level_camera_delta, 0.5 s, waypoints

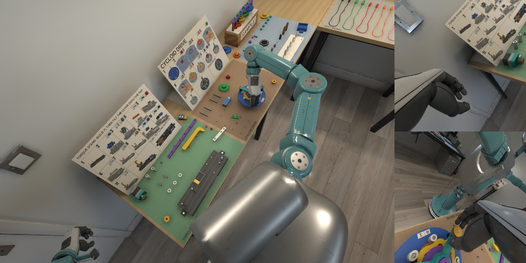R 170 826 605, -1 100 0, -9 0 -100, 31, tips 16 24 124, 24 70 126, 6 70 125. L -496 773 2, 0 100 -1, 63 -1 -78, 16, tips 15 -31 125, 24 -63 126, 7 -63 126. Base. Camera 916, -11 87 47, 99 13 0

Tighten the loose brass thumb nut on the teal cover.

R500501500500447499488t499502500i500489500m500490500 L500500500t500501500i500500500m500500500 B500500500
